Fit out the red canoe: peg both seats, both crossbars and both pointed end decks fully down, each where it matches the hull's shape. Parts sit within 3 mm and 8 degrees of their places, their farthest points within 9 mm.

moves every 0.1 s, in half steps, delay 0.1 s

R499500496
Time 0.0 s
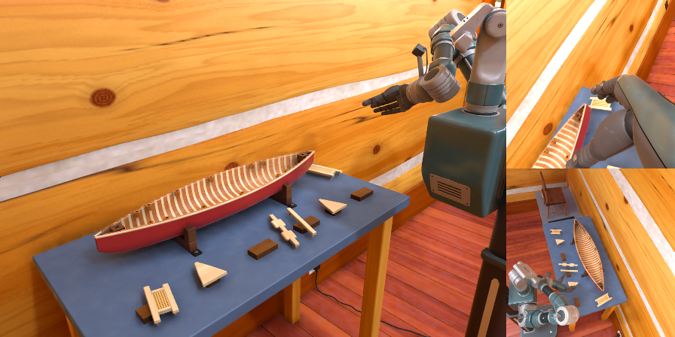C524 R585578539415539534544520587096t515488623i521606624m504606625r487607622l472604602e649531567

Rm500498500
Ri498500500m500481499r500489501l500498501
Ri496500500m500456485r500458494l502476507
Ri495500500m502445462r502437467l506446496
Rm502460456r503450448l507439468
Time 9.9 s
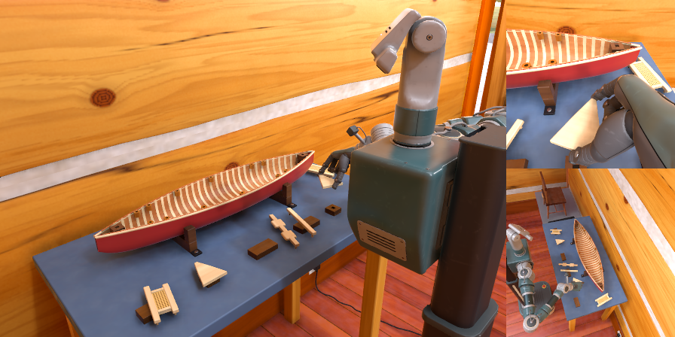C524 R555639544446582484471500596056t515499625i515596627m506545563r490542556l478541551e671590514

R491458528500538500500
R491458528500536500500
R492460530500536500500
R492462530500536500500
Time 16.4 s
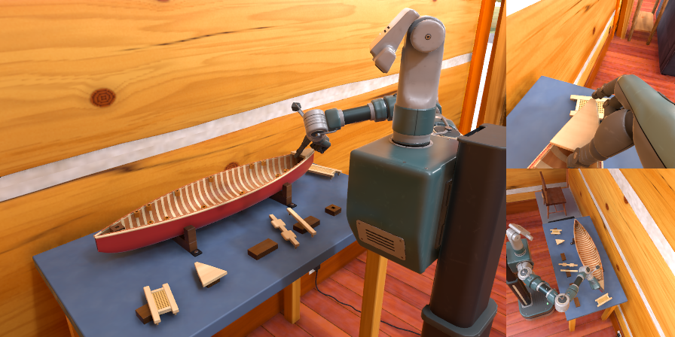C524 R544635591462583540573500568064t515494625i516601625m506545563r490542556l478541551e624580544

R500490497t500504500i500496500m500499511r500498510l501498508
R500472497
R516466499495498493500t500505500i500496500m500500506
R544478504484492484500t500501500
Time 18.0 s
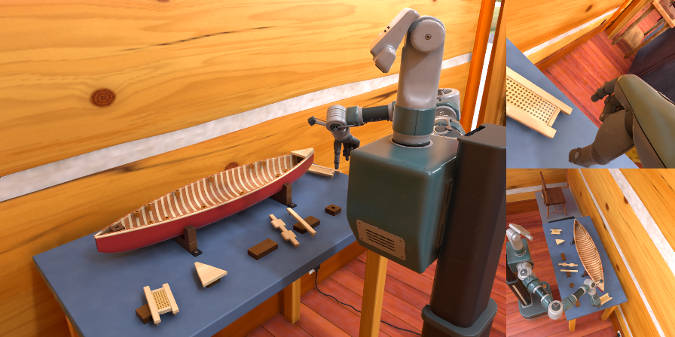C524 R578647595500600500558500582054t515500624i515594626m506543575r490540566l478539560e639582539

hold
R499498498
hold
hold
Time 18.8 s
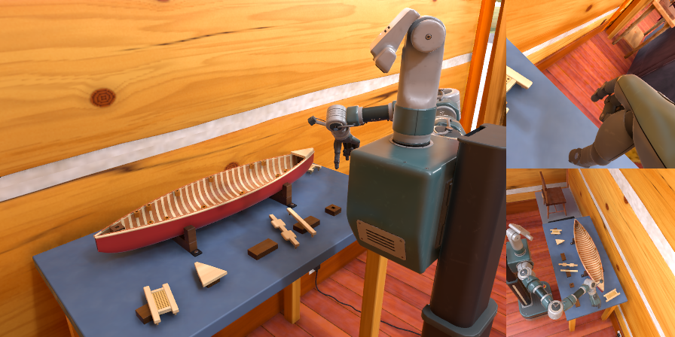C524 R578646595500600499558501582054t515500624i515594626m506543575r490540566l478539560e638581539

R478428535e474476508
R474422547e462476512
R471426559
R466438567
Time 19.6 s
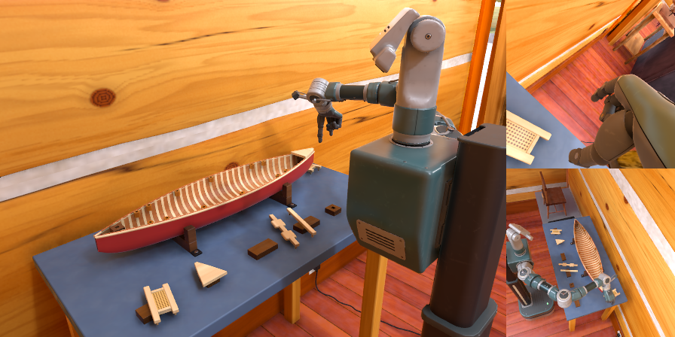C524 R563633618500600499558501582054t515500624i515594626m506543575r490540566l478539560e615576545

R478584496
R486566490
R491534491
R498510494
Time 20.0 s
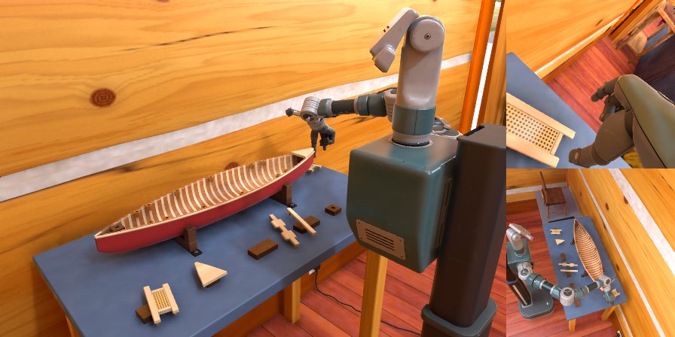C524 R560647618500600499558500582054t515500624i515594626m506543575r490540566l478539560e611582546

hold
hold
hold
hold
R477504502
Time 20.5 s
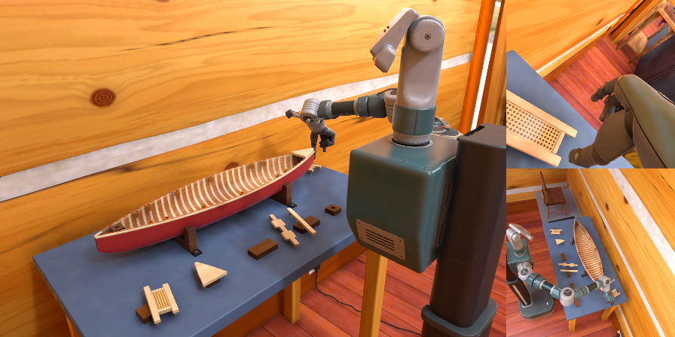C524 R560647618500600499558500582054t515500624i515594626m506543575r490540566l478539560e611582546

R453510506
R435516509
R434516510503500500500
R444524507
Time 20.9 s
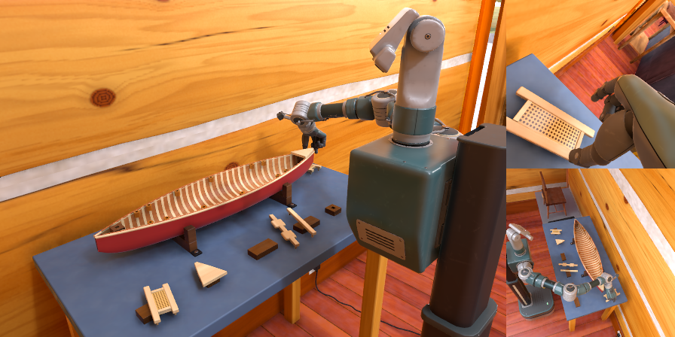C524 R548650620500600500558500582054t515500624i515594626m506543575r490540566l478539560e598584546

R457528505
R477528502
R489526498t500504500i500499499
R498524497t500506500i500497499
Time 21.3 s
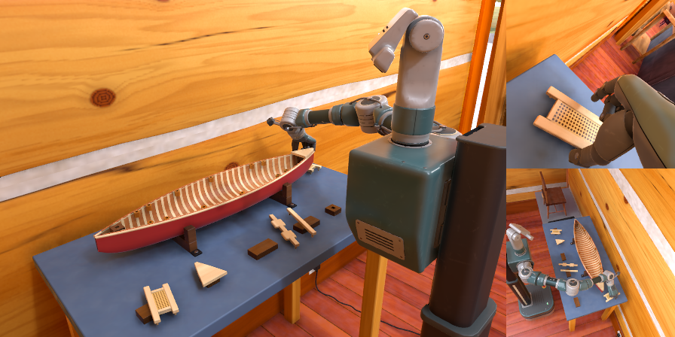C524 R542656621500600500558500581053t515500624i515594626m506543575r490540566l478539560e590589546

R500520497t500506500i500496500
R502512496t500506500i500493500
Rt500505500i500493500
Rt500505500
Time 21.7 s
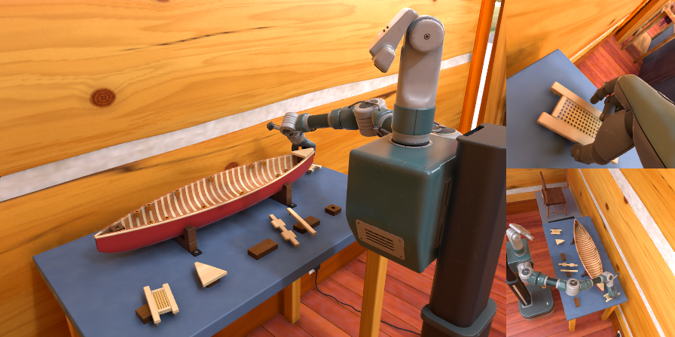C524 R542660621500600500558500581042t515508624i515586625m506543575r490540566l478539560e589590545

Rt500505500i500494500
Rt500499500i500494500
Rt500503500i500495500m500500499r500500499
Rt501511500i501491500m500500497r500500497l501501498
Rt501519499i501486499
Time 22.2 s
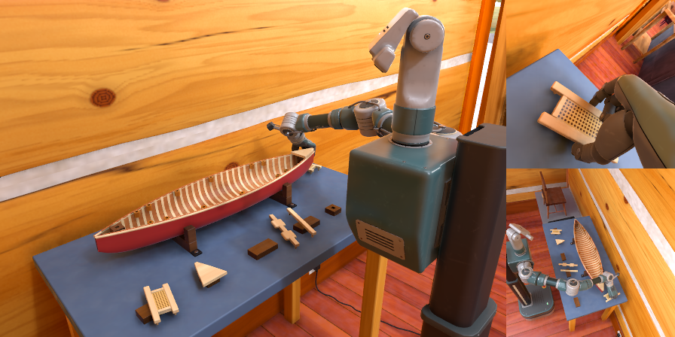C524 R542660621500600500558500581039t515508624i515582625m506543574r490540566l478539560e589590545

Rm500500497r500500497l501500497
Rt501517498i501483498m500500497r500500497l500500498
Rm500500497r500500497l500500498
Rm500500497r500500497l500500498
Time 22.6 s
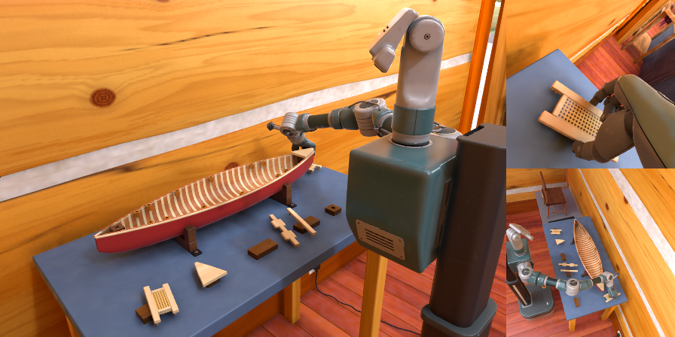C524 R542660621500600500558500582037t515511625i515583625m506544570r490540562l479540556e589590545

Rm500500497r500500497l501501498
hold
R501496494t500516498m500500497r500501497l500501498
hold
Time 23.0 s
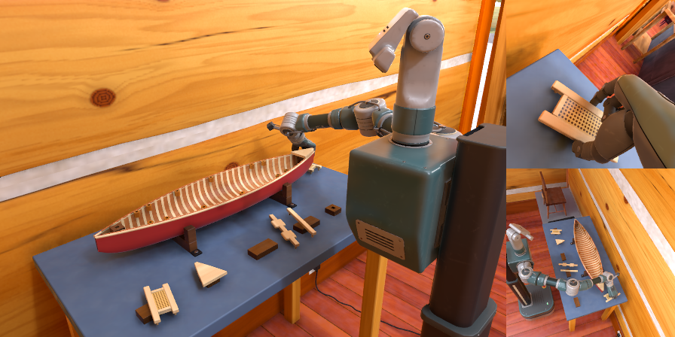C524 R542660621500600500558500582037t515511624i515583625m506544566r490540559l479541554e590590545

hold
R500498497m500501498r499501499l500501498
R500488497
R500472497
R507444500m500501499r500502499
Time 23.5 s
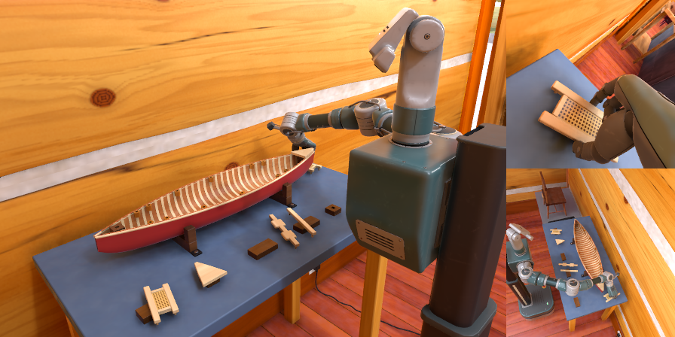C524 R542658621500600500558500582037t515511624i515583625m506545563r490542557l478542551e590589546

R517416507
R522396507
R516388499
R505394482500504500500
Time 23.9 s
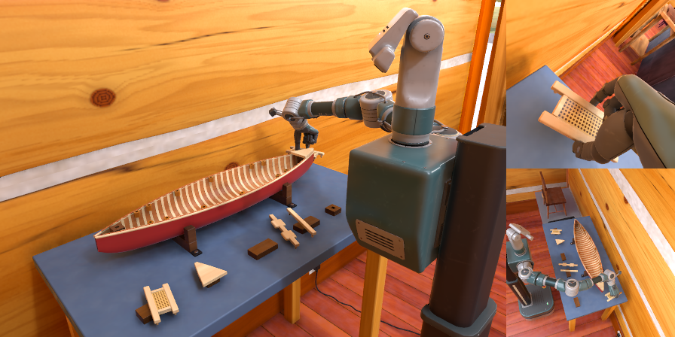C524 R546640623499600500558500581038t515511624i515583625m506545562r490543556l478542551e595580546

R490406465503510500500
R485430461507518503500
R485456469509526506500
R490476475510534508500
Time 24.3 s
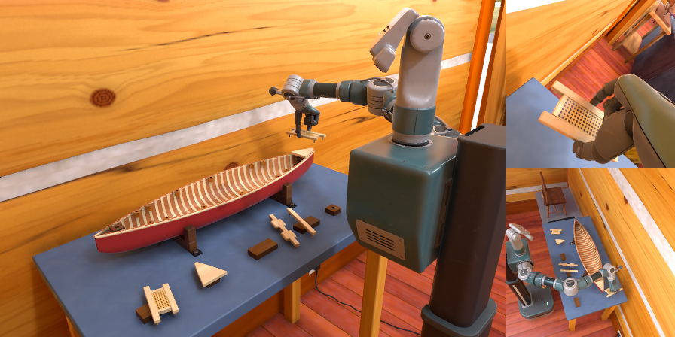C524 R544623617498600504565498576038t515511624i515583625m506545562r490543556l478542551e596573545

R490482478512536506500
R488484476510536508500
R489484474511536509500
R490486475510536510500
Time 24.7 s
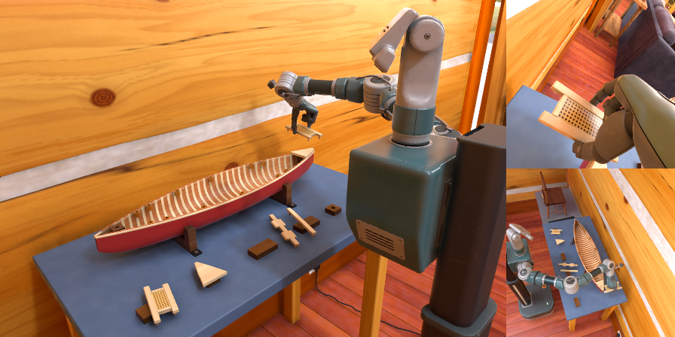C524 R542619613494599512583498556038t515511624i515583625m506545562r490543556l478542551e592572544

R490486475508536511500
R489488474508536511500
R489488474508536514500
R487488475508536514500
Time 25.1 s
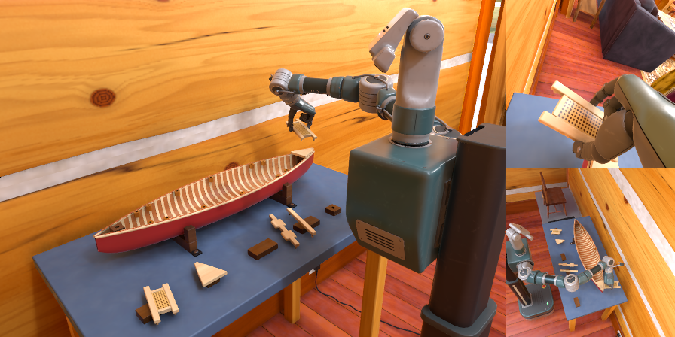C524 R539617609490597521595502532038t515511624i515583625m506545562r490543556l478542551e589571544

R487490475505536514500
R486490473503536515500e478490493
R486492473503536515500e479480490
R486490473503534515500e480474489
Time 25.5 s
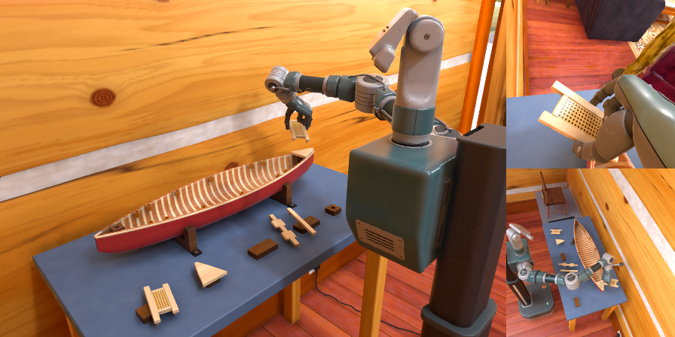C524 R536615605486595528599512506038t515511624i515583625m506545562r490543556l478542551e586569543

R486492473501534516500e484484491
R486492473500536517500e485488493
R487494475498536518500e488494496
R487494475497534517500e491498497
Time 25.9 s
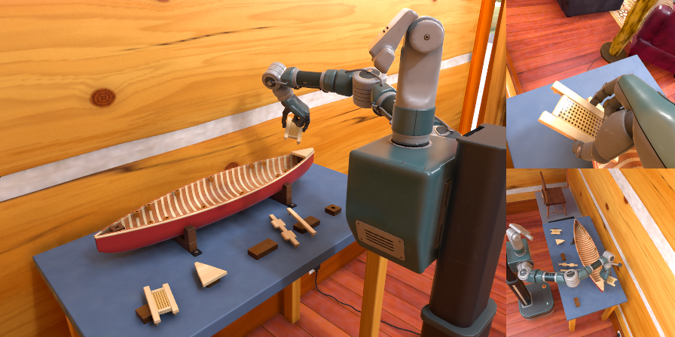C524 R533614600483593532595524481038t515511624i515583625m506545562r490543556l478542551e584565541

R486496473497534517500e491496497
R486496473496534515500e489494495
R486494473494534516500
R483494473493534517500
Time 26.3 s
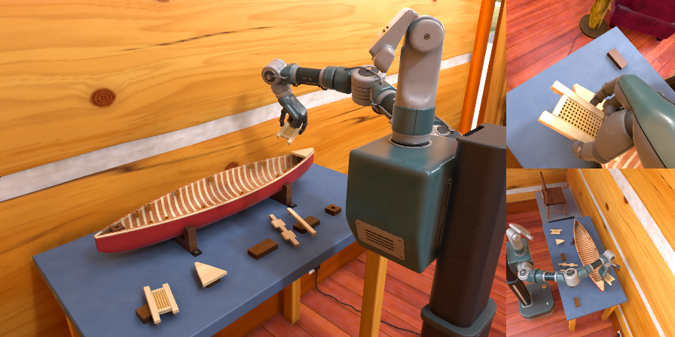C524 R530613595481592534584534457038t515511624i515583625m506545562r490543556l478542551e583564541

R486498473491534516500
R486500473491534516500
R484498474490536514500
R484498474490534514500
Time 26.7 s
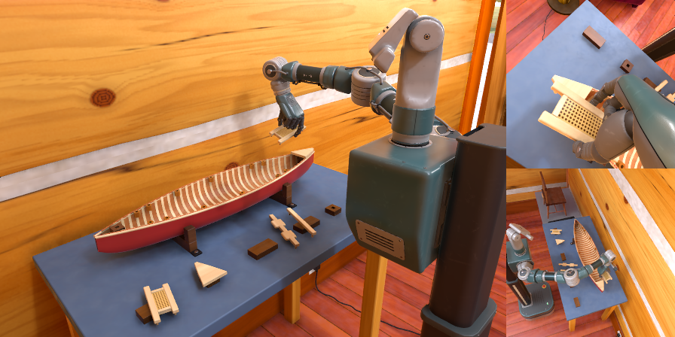C524 R527613590479592534566539436038t515511624i515583625m506545562r490543556l478542551e583566541

R484500474489534512500
R486500473488534514500
R486500476486534512500
R486502476486534512500
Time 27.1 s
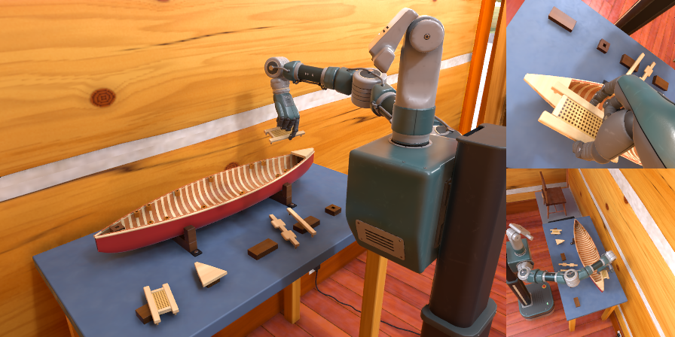C524 R523613585479592532543538418038t515511624i515583625m506545562r490543556l478542551e584567542

R483504475487536509500
R484502474487536509500
R484502474486534508500
R486502476486534508500
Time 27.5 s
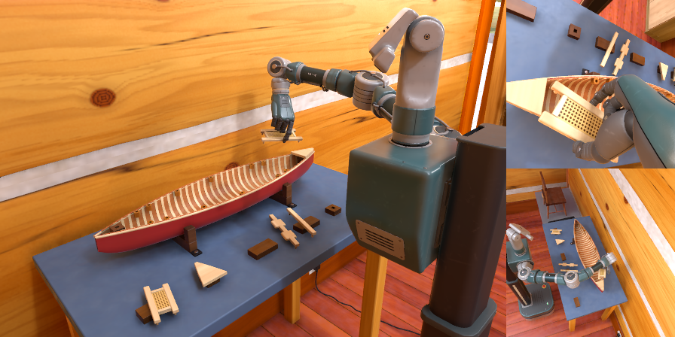C524 R520614581480594528518531407038t515511624i515583625m506545562r490543556l478542551e586569543

R484504477485534506500
R484506477485536506500
R486506476485536503500
R487506478484536501500
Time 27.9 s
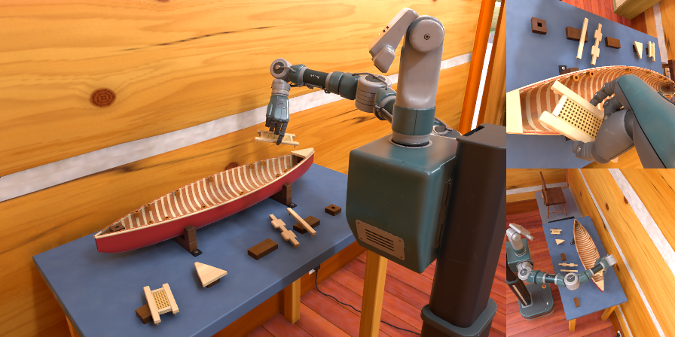C524 R517615576483596522492520402038t515511624i515583625m506545562r490543556l478542551e589572544

R485506479484534501500
R484508477486534500500
R484508477487536499500
R485510479486536498500
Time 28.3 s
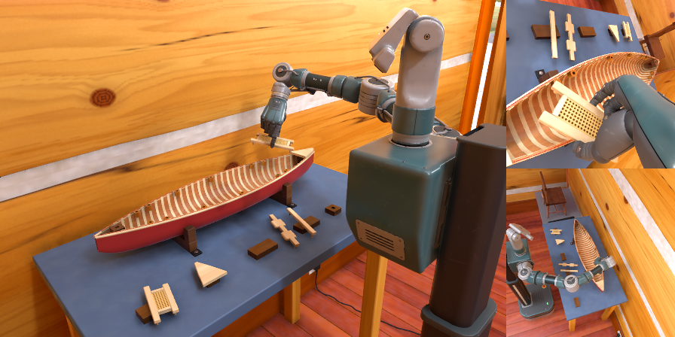C524 R514617572488598514467510406038t515511624i515583625m506545562r490543556l478542551e592574545

R486512480486536498500
R486512480488536496500
R488512479487536495500
R486514480488536494500
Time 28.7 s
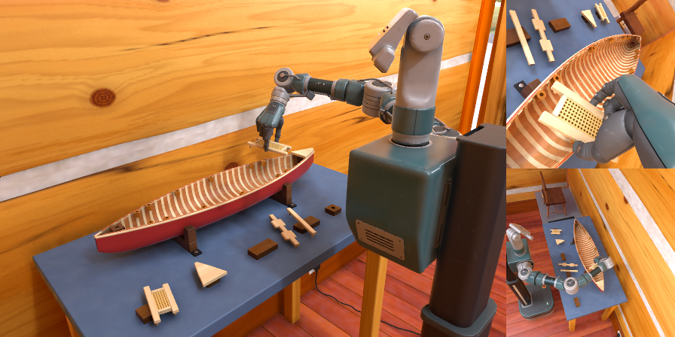C524 R511619568494600507443502418038t515511624i515583625m506545562r490543556l478542551e595576545

R486518480490536492500
R485528479491528494500
R486542476495516496500
R489540481
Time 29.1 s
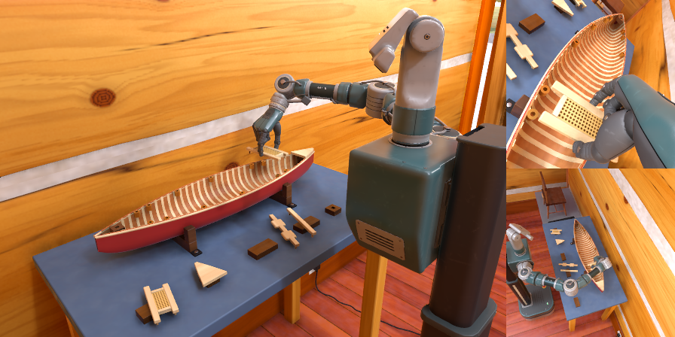C524 R508625564499600500426499432038t515511624i515583625m506545562r490543556l478542551e596578546

R495520489
R498504494
hold
hold
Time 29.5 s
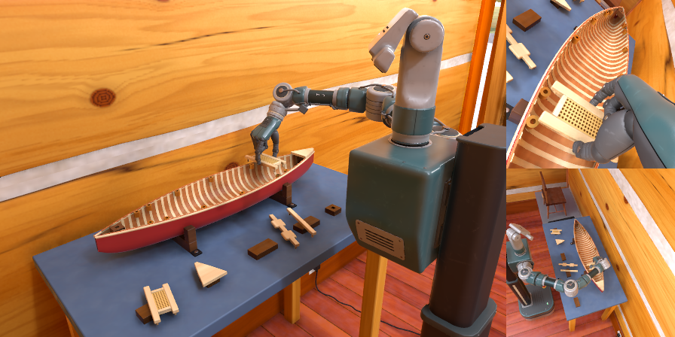C524 R507629562500600500426500433038t515511624i515583625m506545562r490543556l478542551e596579546

R502498496
R505498494
R510500493
R510500493
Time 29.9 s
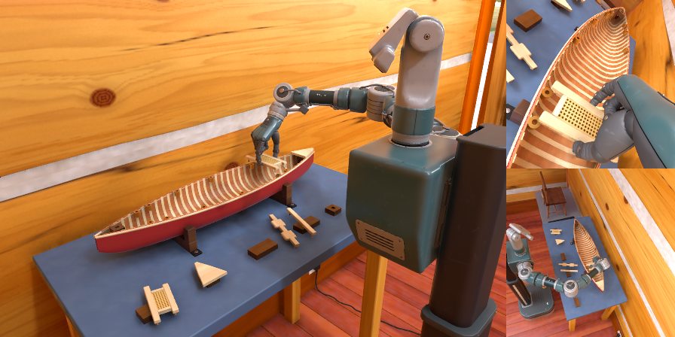C524 R508629562500600500426500433038t515511624i515583625m506545562r490543556l478542551e598579546

R510502493498502501500
R507502493
R505504494
R503506493
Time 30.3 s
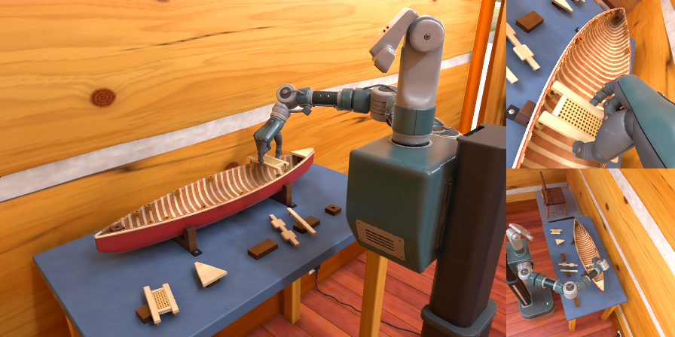C524 R509630561499600499425499434038t515511624i515583625m506545562r490543556l478542551e600580546

R504508495
R502510496
R500510497
R499508498
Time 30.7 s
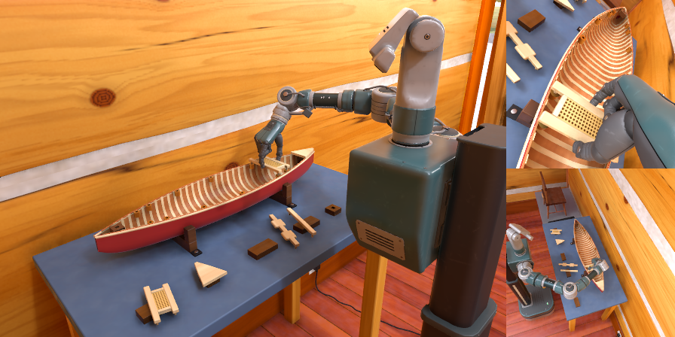C524 R510632561499600499425499434038t515511624i515582625m506545562r490543556l478542551e601581546

R499510498
R500512497
R500514497
R500516497
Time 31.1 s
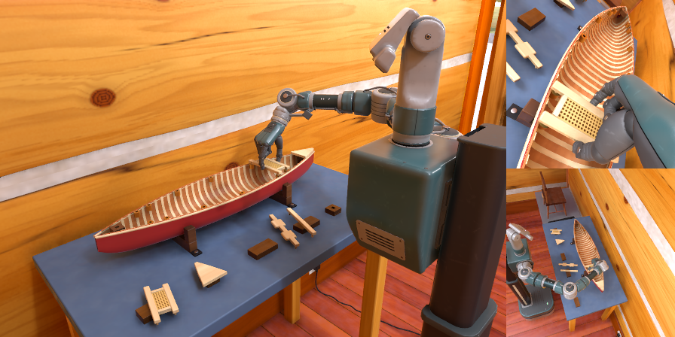C524 R510633561499600499425499434038t515511624i515582625m506545562r490543556l478542551e600581546

R500516497
hold
hold
hold
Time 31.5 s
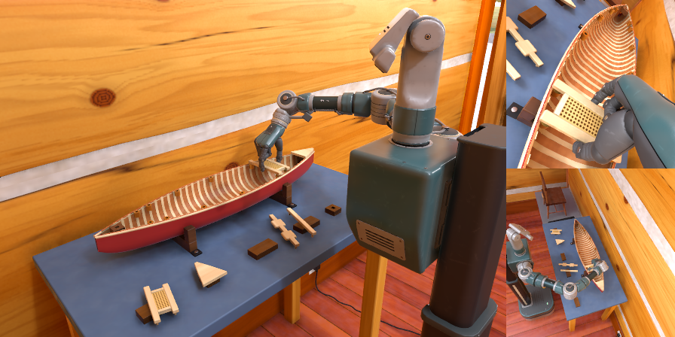C524 R510635561499600499425499434038t515511624i515582625m506545562r490543556l478542551e600582546

R500504497
R499508498501500502500
R499512498
R498512497
R498504494t501519498i501488499
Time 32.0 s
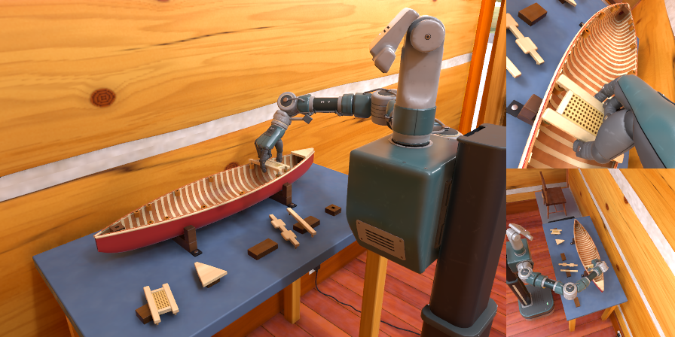C524 R510637561499600499425499434031t515514624i515575624m506545562r490543556l478542551e600583546

hold
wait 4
R499500496500498500500
hold
R499500496500498500500
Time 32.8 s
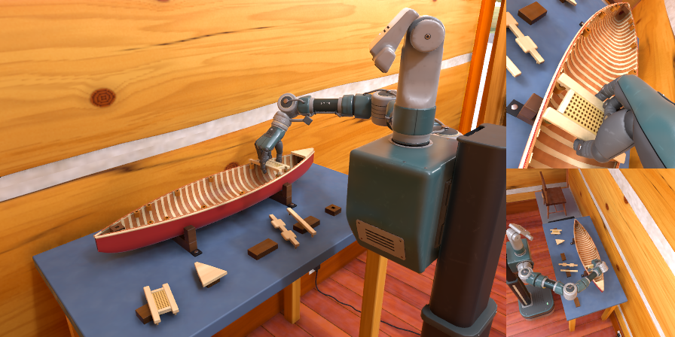C524 R510637561498600499425498433030t515514624i515575625m506545562r490543556l478542551e601583547

R500500497500496500500
hold
R499500496500500500500
R498502494500502500500
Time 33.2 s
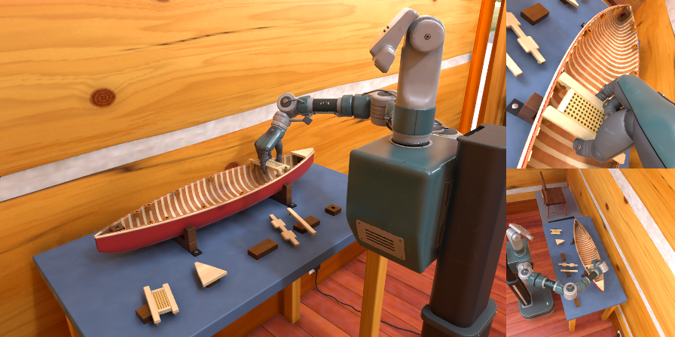C524 R510637561498600499426498432030t516515624i515575625m506545562r490543556l478542551e600584547

R498500494500502500500
hold
hold
R499502496
R498506494
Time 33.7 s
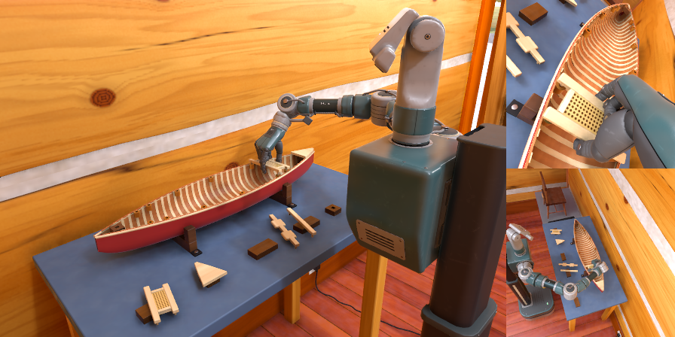C524 R510638561498600499425498433030t515515624i515575625m506545562r490543556l478542551e600584547

R497510495
R498510497500500497500
R498510497
R499510496
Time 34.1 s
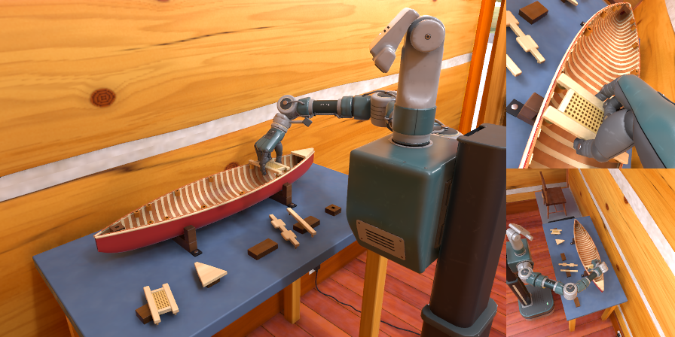C524 R510639561499600499425499433029t515516624i515574625m506545562r490543556l478542551e600584547

R499510496
hold
R500500497500500500500
hold
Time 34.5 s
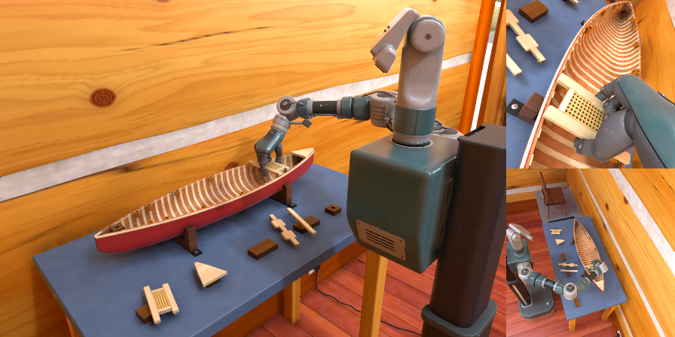C524 R510640561499600499425498433028t515517624i515574625m506545562r490543556l478542551e600585547

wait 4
R500504497
R500510497t501511499i501491499
R500508497t500504500i500497500
R500504497t500499500i500501500
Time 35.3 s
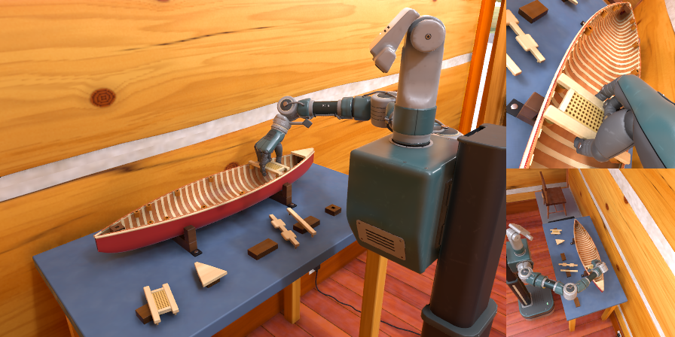C524 R509640561498600499425498434028t515516624i515575625m506545562r490543556l478542551e600585547

R500500497t500499500i500501500
R500496497t500499500i500501500
Rt500499500i500502500
Rt500495500i500507500m500500502r500499501l500499501
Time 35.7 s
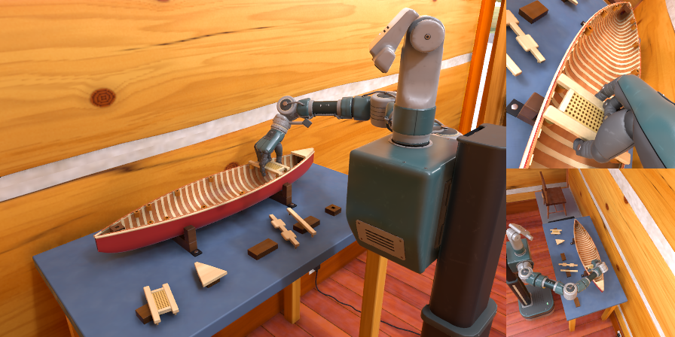C524 R509640561499600499425498433032t515514624i515577625m506545562r490543556l478542551e600585547

Rt500488500i500514500m500497505r500499502
Rt500486500i500514500m500499507r500498506l501498505
Rt500492500m500500507r500499504l500499503
Ri500503500m500500507r500499507l501499506
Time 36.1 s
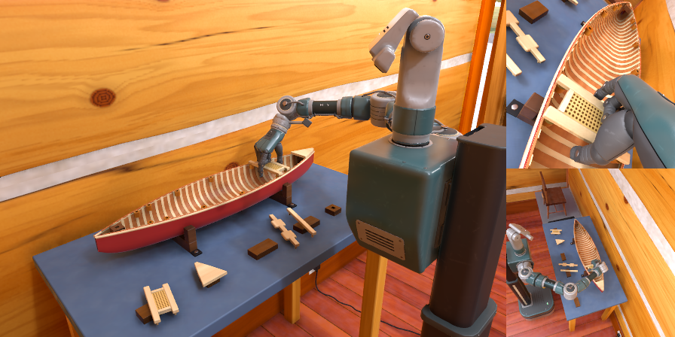C524 R509639561499600499425498433052t515501624i515592625m506544569r490541561l478540555e600584547

R500498497t500499500i500502500m500500503r500499505
R500490497t500498500i500503500m500500503r500499503l501499504
R500482497t500498500r500500502
R500470497r500500501l500500501
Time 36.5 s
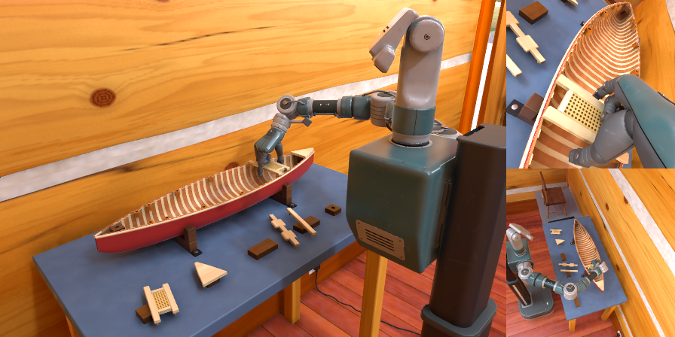C524 R510638561499600499425498433055t515499624i515595625m506544574r490540565l479539559e600584547

R500458497
R500448497
R500444497
R498446497
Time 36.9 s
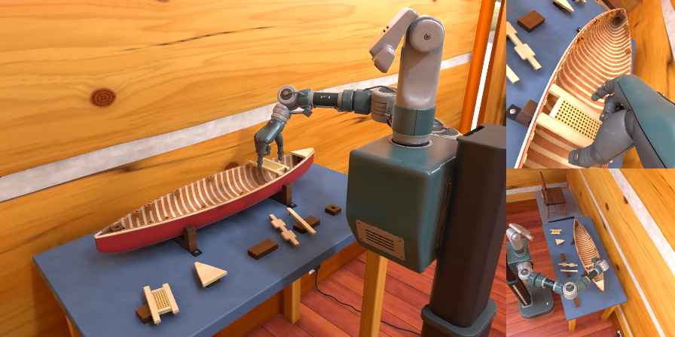C524 R510628561499600499425498433056t515498624i515595625m506544574r490540566l479539560e600580546

R498454497
R499472496
hold
R500498497
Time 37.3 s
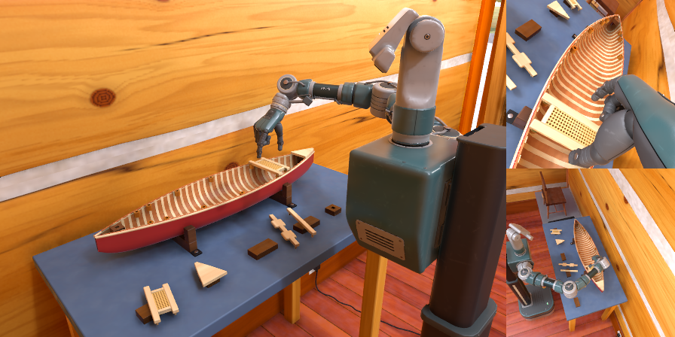C524 R510622561499600499425498433056t515498624i515595625m506544574r490540566l479539560e600577546

hold
hold
B499505500
B497513500
B494524500
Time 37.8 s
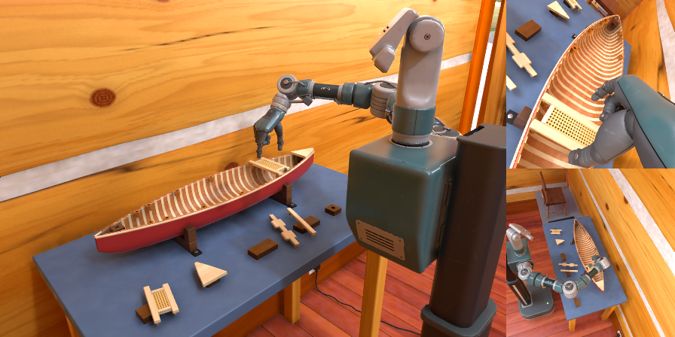C524 R509622560499600499425498434056t515498624i515595625m506544574r490540566l479539560e599577544

B491534500
B489542500
B488549500
B486556500
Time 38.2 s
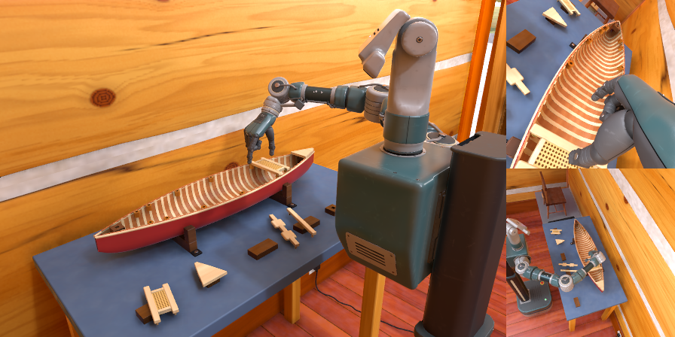C524 R499621545499600499425498433056t515498624i515595625m506544574r490540566l479539560e589577530

B485561499
B484565499
B483567500
B483569500
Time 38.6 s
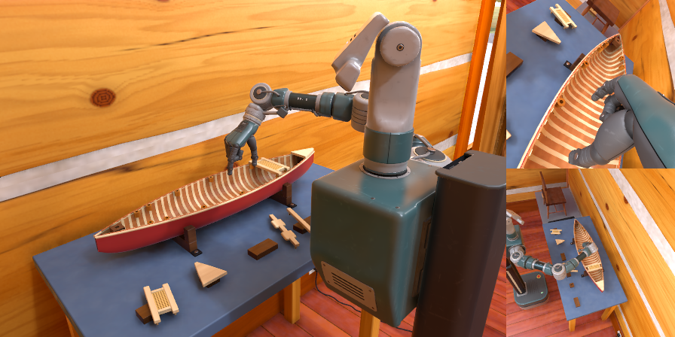C524 R483622522499600499425498434056t515498624i515595625m506544574r490540566l479539560e573577507

B483568500
B484566499
B484563500
B486559500
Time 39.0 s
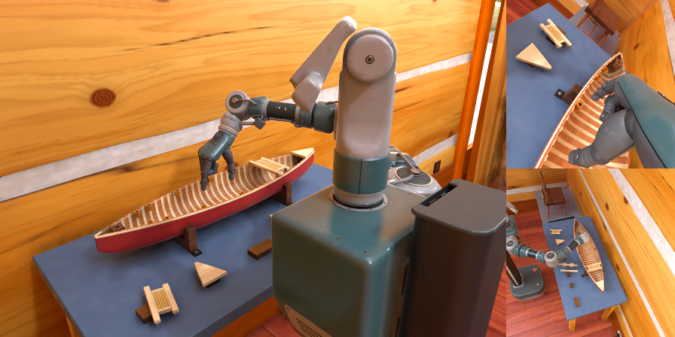C524 R467622498499600499425498434056t515498624i515595625m506544574r490540566l479539560e557577483

B487553500
B489546499
B490538500
B492529500
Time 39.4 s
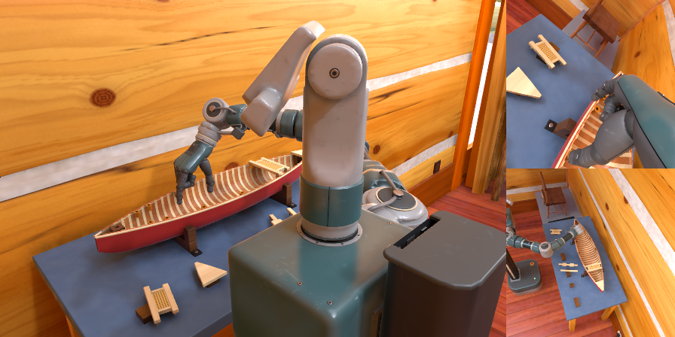C524 R455622481499600499425498434056t515498624i515595625m506544574r490540566l479539560e545577466

B495519500
B498510500
hold
hold
